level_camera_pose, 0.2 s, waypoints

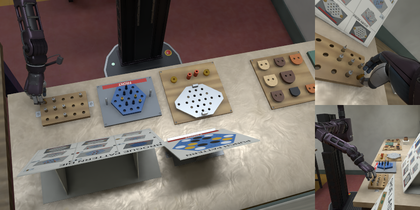R -340 1054 501, 0 100 -9, -12 -9 -99, 18, tips 12 24 104, 20 54 105, 6 55 105, -8 34 55, -18 33 50. Base. Camera 1908, 8 90 42, 100 -9 0
R415763375500600491488491401018t500500500i500500500m500500500r500500500l500500500 B500500500

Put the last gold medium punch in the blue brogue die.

R415768375499600491488491401018l500500499
